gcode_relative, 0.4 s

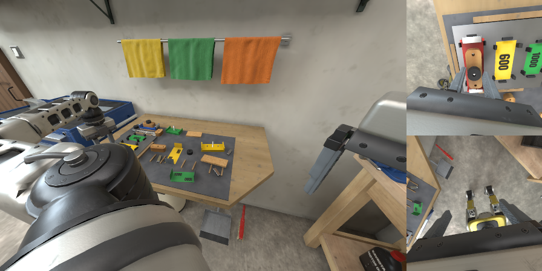R 278 29 282, 0 0 -100, 0 -100 0, 110. L 8 694 75, 0 0 -100, 92 40 0, 38. Base. Head 56 32. Camera 90 74 433, 47 70 -54, 83 -56 0

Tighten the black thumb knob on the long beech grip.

T2 G91 G1 X-0.2 Y0.1 Z0.4 A0.2 B-0.2 C47.7 S38.2
